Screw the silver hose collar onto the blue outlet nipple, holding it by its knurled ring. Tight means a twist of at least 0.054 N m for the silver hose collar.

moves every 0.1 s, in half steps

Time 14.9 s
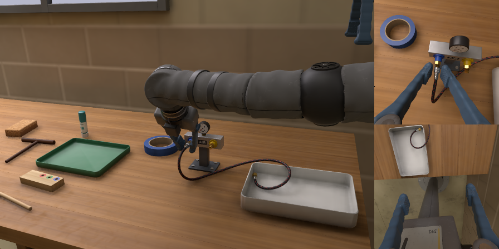C521 R593532459500600500524500597124e617491535 L492603470514582556594507466013e551542386

hold
hold
hold
L496502500504500508500
L496502500507500522500
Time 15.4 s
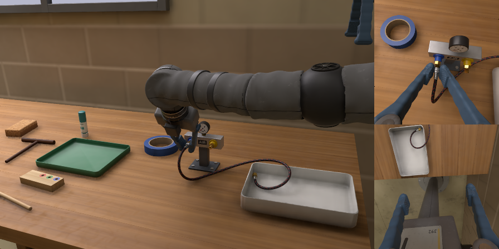C521 R593532459500600500524500597124e617491535 L492603470513582556593509466012e551542385

L496502500513500534500
L496502500515500540500
L496502500517500543500
L492502500520500555500
L490502500528500575500e508550380
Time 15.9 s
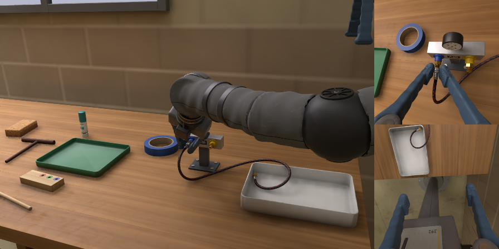C521 R594532459500600500524500597124e617491535 L492602470488576564586540469012e547546363

L490500500533500587500e514556382
L492500500533502587500
L496498502531506581500e540608431
L496498504530506575500e559646456
L498496504528504571500e581672479
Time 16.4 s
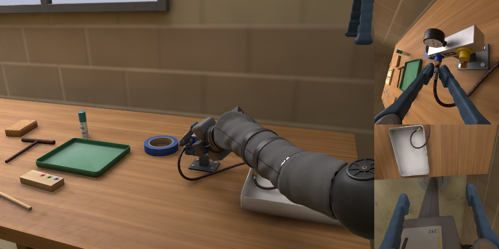C521 R593532459500600500524500597124e617491535 L491602471453542578548586483012e553564344

L498496504526502569500e606688505
L498496502522502563500e615676526
L496498498515500544500
hold
hold
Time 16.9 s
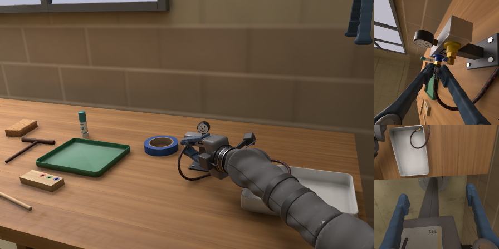C521 R593532459500600500524500597124e617491535 L491601471444515582518598494012e571593346

hold
L498500500
hold
hold
L498500500500500502510
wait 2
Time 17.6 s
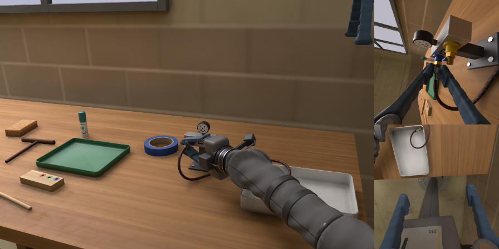C521 R593532459500600500524500597124e617491535 L491601471444515582517598494012e572594347

hold
hold
L500500500
L500500500496500492500
L498502502485500462500e456448495
